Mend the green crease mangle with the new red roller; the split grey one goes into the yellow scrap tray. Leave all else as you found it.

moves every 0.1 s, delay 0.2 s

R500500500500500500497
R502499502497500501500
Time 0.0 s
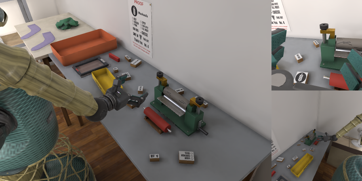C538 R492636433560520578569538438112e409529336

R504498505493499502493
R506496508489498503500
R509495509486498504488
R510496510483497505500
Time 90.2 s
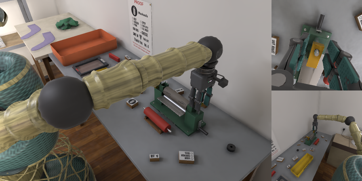C538 R557640408500600500417500444039e460573339

hold
hold
hold
R499494501
R499488501
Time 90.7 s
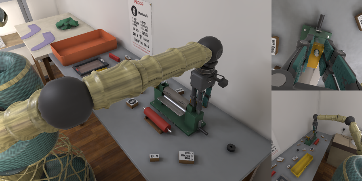C538 R557641408500600500417500444022e460573339

R500486500
R500487500500499500500
R500492500500490500500
R499496501500477500500
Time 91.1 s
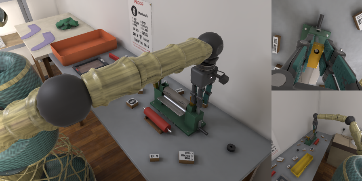C538 R557636408500600500417500444022e459572339

R500499501501464500500
R500500500501454499500
R500500499501449499500
R499499500500449500500
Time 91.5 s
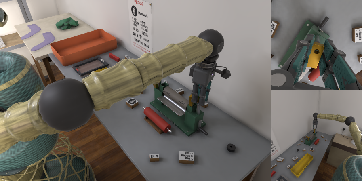C538 R557635408500600500447500415022e460574338

R500499501500449500500
R500499501500451499500
R499499500501460500500
R499500500501471500500
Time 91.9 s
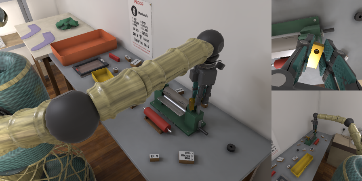C538 R557635408500600500531499405022e463581334

R500505500500484499500
R500509500500495499500
R499509500502500497500
R499507500504500494500
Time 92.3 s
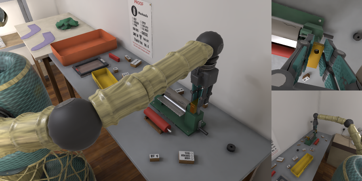C538 R557637408501600500556500417022e463583332

R499503500504500494500
R499501500503500495500
R499501500
R499500500501500499500
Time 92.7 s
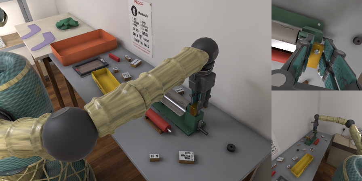C538 R557640408508600505556500417022e462585327

hold
hold
R499499500500500500519
hold
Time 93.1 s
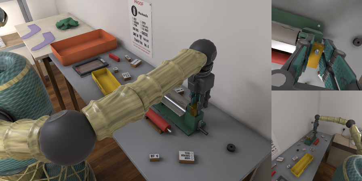C538 R557640408510599507556500417022e461585325

hold
hold
hold
hold
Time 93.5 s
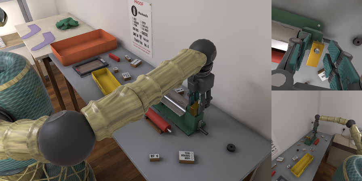C538 R557640408510599507556500417041e461585324

R500489500
R500478501
R498473502500503500500
R497476503501507500500
R495485504502511499500
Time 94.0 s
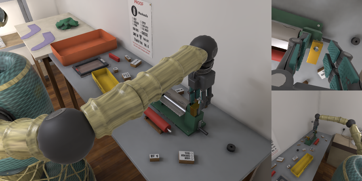C538 R557635408510599507556500417041e460583325

R492494505503515498500
R490500506504517498500
R491501506505517499500
R491501507505517499500
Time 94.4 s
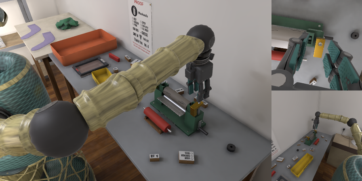C538 R554629410513599508542502409041e457579325

R491501506505517499500
R491501506505517499500
R491501506506517499500
R491501507506517499500
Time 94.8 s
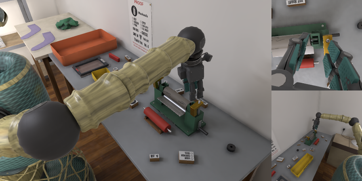C538 R550629412518598512517509402041e454576322

R492502506506517499500
R493502505506517499500
R493502505506516500504
R493503505506516500500
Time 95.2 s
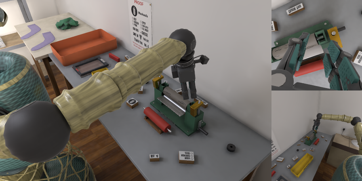C538 R546630415524596516488519403041e450572318

R494505505506516500507
R494505504507516500500
R495505504507516500506
R495506503507516500500
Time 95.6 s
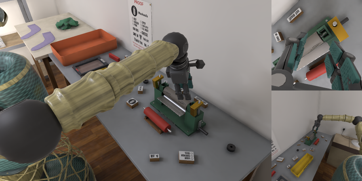C538 R543632417527594518467527409050e447570317

R496506503508517500506
R497507502508517500500
R498508501508516501505
R499508502508515501500
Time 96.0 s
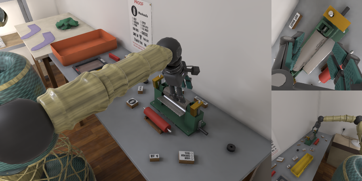C538 R541634418532592521446536424063e445568315

R499508501507513501500
R499507501505511500503
R499505501504508500500
hold
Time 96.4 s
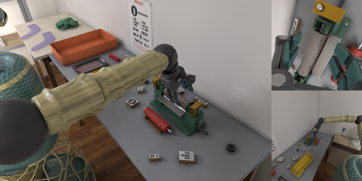C538 R541638418536590524430543443068e443567314

R500500500501501500500
hold
hold
R496505510
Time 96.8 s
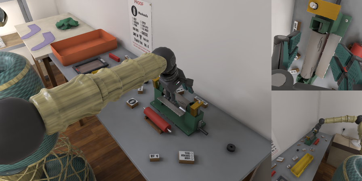C538 R540639419538589525426545450071e442566314

R493510520500500500494
R491514528
R492516530500500500482e512499518
R497518522
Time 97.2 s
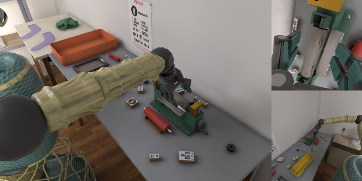C538 R539641423538589525426545450068e443566317

R504518511
R507516505
R506514504
R503509503
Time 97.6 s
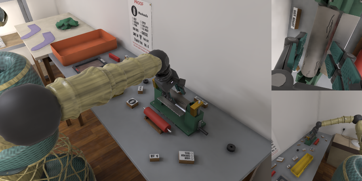C538 R538650432538589525426545450050e449567324

hold
R500500500500500500478
hold
hold
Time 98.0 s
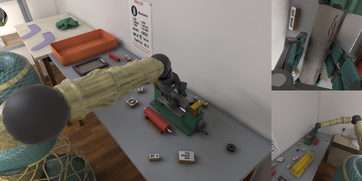C538 R539653433538589525426545450050e450568325

hold
hold
hold
R500490501
R500481501
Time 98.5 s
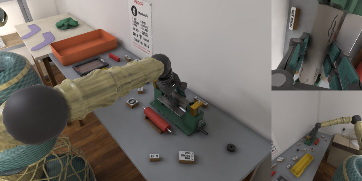C538 R539653433538589525426545450039e450568325

R499474501
R499471500
R498465501500500501500
R496458503499500502500
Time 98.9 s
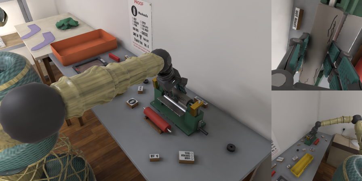C538 R539647433538589525426545450039e448566325

R493452506499501502500
R490450509498501503500
R481458516498501504500
R472470523498501504500
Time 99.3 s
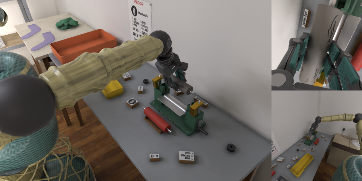C538 R537629434536590524425543451039e445561326

R466488529498502504500
R462504532498502504500
R462515532498501504500
R463519530498501503500
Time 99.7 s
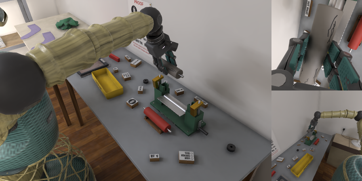C538 R526616443531593520421537451039e441552333

R463520530498501503500
R462520531499501503500
R462521531499501504500
R463521530498501504500
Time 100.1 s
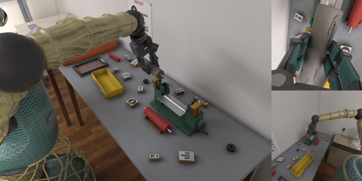C538 R509624456527595516419532451039e439547342

R463520530498501503500e503495526
R463520531499501503500e502496527
R463520530499501503500e501495529
R463520530499501503500e501495532
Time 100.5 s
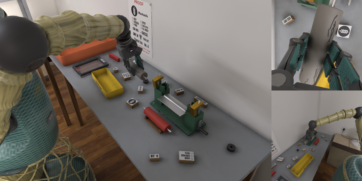C538 R490635470523597513416526452039e439543357

R462520531498501504500
R463520530498501504500
R463520530499501503500
R463520530499501503500
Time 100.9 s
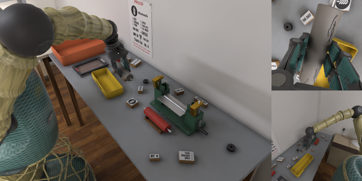C538 R475644481519598510414521453039e438541368

R465519529498501503500
R467518527498501503500
R474514521
R481509514500500501500
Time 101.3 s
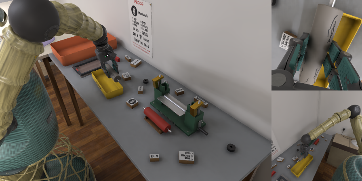C538 R459653494515599507413516454039e437540384

R490504507500500501500
hold
hold
hold
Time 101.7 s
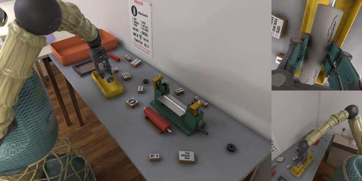C538 R450658500513599506412514455039e436540394

R500510500500501500500
R500522501
R501526501500501500500
R500523501
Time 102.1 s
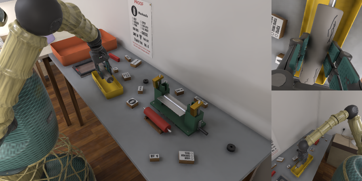C538 R450660500512599506412514455039e436541394

R500517500500501500500
R500513500
R500507500
hold
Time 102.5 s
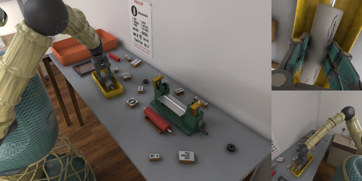C538 R450671501512599506411513456039e438544401

hold
R500501500500500500510
hold
hold
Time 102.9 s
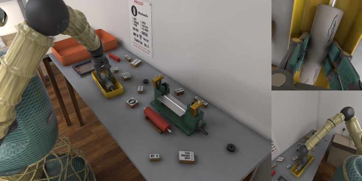C538 R450672501512599506411513456039e438544401

hold
hold
hold
hold
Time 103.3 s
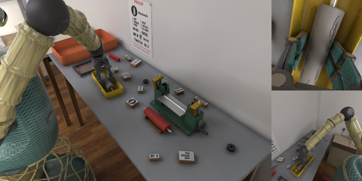C538 R450672501512599506411513456049e438544401

hold
R498486499
R497473497
R502467489501500499500
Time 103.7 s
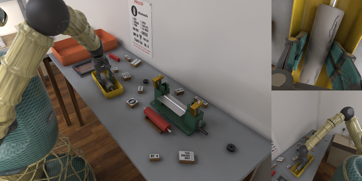C538 R450672501512599506411513456049e438544401

R508470480501499499503
R518482468501499499500
R526494459501498498506
R530499455501498497500
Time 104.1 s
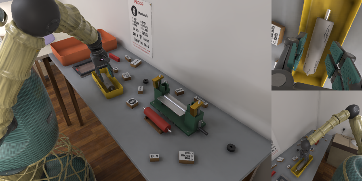C538 R454658492514599507412516456052e436539385

R531500455501498497500
R530499455501498497500
R530499455501499497504
R531499455501499497500
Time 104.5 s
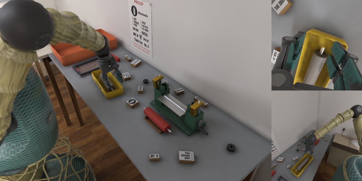C538 R466658475517598510414520454055e437540371

R530499455501498497500
R530499455502498496500
R530499455502499496505e496513455
R530499455501499497500
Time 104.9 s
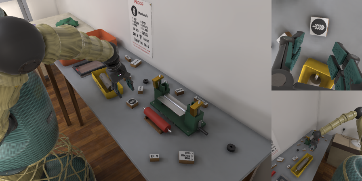C538 R480658456520597513416524452059e437543350

R530500455500498497500
R530499455501498497500
R530498455501499497505
R530499455501499497500
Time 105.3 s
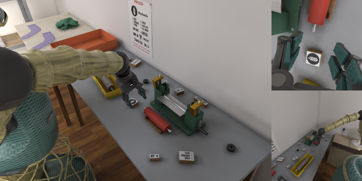C538 R494657436524596516419529450064e436550331

R530499456501498496500
R529499457501499496500
R527499459501499497503
R522500468500499498500
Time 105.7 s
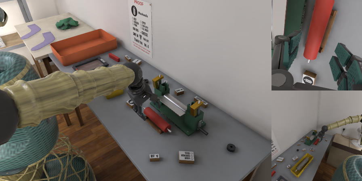C538 R508657417528594519421534449069e433558313

R515500478500499498500
R507499490
R502498497
hold
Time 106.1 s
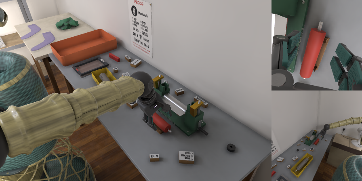C538 R517657405530593521423537448072e431564303

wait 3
R500500501
hold
hold
R496504510
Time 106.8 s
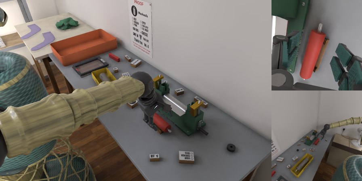C538 R517657405531593521423537448072e431564302

R492509521500500500495
R489513529
R489516530500501500478
R495519522
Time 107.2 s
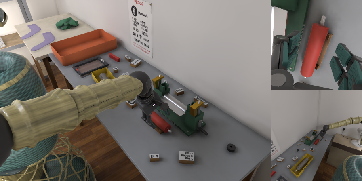C538 R515659410531593521423537448068e432563306

R503520512
R505519505
R505515503
R503507502
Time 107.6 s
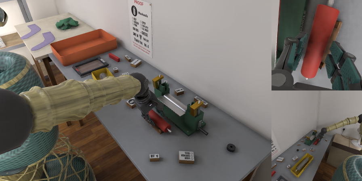C538 R513668418531593520422537449049e438561314

hold
hold
R500500500500500500479
hold
hold
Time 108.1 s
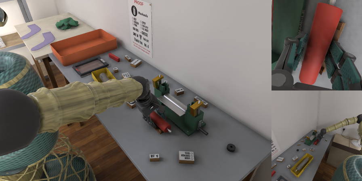C538 R514671419531593521423537449049e440563316

hold
hold
hold
R499489501
R499476501
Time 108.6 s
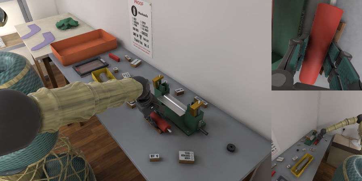C538 R514671419531593521423537449039e441563316

R500463500
R501457501500500499500
R503453502501499499500
R506451504501499498500
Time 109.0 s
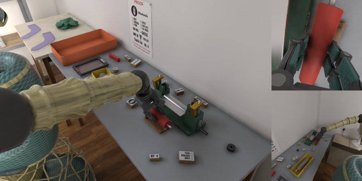C538 R514662419531593520423537449039e437561315

R511452506501500498500
R517456509501500498500
R527467515502500497500
R536480520502500497500
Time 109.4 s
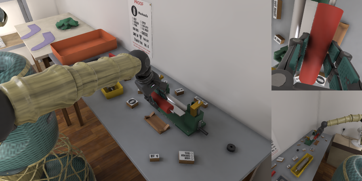C538 R517641421533592522424539449039e432556313

R540493521502500497500
R537503520
R525510514501500498500
R514513508501500498500
